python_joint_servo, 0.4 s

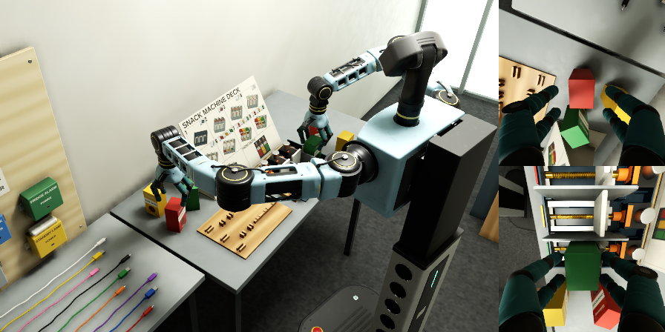R joints 107 32 -113 108 100 -72 60, 430 -89 921, 0 0 -100, 98 21 0, 52, tips 18 -34 131, 19 34 131, -19 34 131, -19 -34 131. L joints 94 67 -98 72 -87 86 38, 512 476 933, 0 0 -100, 85 53 0, 64, tips 19 40 131, 19 -40 131, -19 -40 131, -19 40 131. Torso joints 681. Base. Camera -464 1039 1948, 58 -52 -63, -67 -75 1
right.servo_j([1.867, 0.554, -1.979, 1.887, 1.738, -1.261, 1.048])
right.gripper.move(0.052)
right.move_thumb(0.018, -0.034, 0.131)
right.move_index(0.019, 0.034, 0.131)
right.move_middle(-0.019, 0.034, 0.131)
right.move_ring(-0.019, -0.034, 0.131)
left.servo_j([1.641, 1.164, -1.713, 1.265, -1.522, 1.501, 0.660])
left.gripper.move(0.064)
left.move_thumb(0.019, 0.040, 0.131)
left.move_index(0.019, -0.040, 0.131)
left.move_middle(-0.019, -0.040, 0.131)
left.move_ring(-0.019, 0.040, 0.131)
torso.move(0.681)
base.move(0.000, 0.000, 0.000)

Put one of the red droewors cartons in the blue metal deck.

right.servo_j([1.919, 0.604, -1.930, 1.917, 1.790, -1.332, 0.942])
right.gripper.move(0.076)
right.move_thumb(0.018, -0.046, 0.131)
right.move_index(0.019, 0.046, 0.131)
right.move_middle(-0.019, 0.046, 0.131)
right.move_ring(-0.019, -0.046, 0.131)
left.servo_j([1.641, 1.164, -1.713, 1.267, -1.523, 1.501, 0.660])
left.move_middle(-0.019, -0.041, 0.131)
